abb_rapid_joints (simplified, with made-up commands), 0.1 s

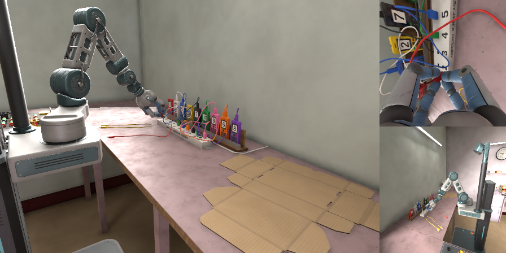R joints -68 44 19 136 15 -12 -113, 552 241 83, 65 0 -76, -53 71 -46, 11, tips 0 -20 155, 9 0 152, 0 10 152, -20 0 156. Torso joints 574. Base. Camera -42 -921 416, 54 79 -30, 83 -56 1
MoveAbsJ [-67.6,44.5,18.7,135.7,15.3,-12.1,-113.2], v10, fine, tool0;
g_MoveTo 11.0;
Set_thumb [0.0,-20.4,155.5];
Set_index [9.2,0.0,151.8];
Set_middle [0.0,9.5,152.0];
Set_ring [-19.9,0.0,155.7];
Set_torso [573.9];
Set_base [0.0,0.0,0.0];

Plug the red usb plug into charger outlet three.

MoveAbsJ [-64.7,43.9,20.5,135.1,13.5,-14.3,-116.8], v150, fine, tool0;
g_MoveTo 0.0;
Set_thumb [0.0,-7.8,149.5];
Set_index [-3.3,0.0,144.1];
Set_middle [0.0,-4.5,143.0];
Set_ring [3.1,1.0,142.2];
